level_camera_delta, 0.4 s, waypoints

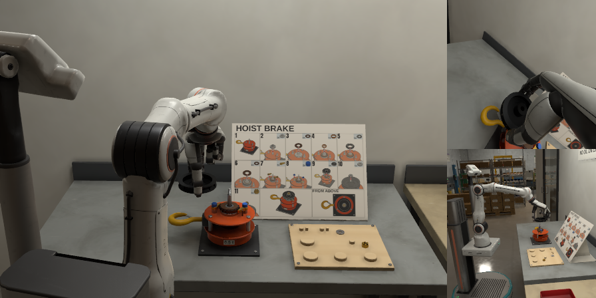R -76 645 1435, 0 100 2, -8 -2 100, 100, tips 21 5 177, 34 126 178, 9 127 178, -14 60 80, -31 59 72. Base. Camera 1648, 0 36 93, 100 0 0

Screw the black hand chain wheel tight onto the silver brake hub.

R580474480499501500485t500515500i499492501m500493499r500500500l501500500 B500500500
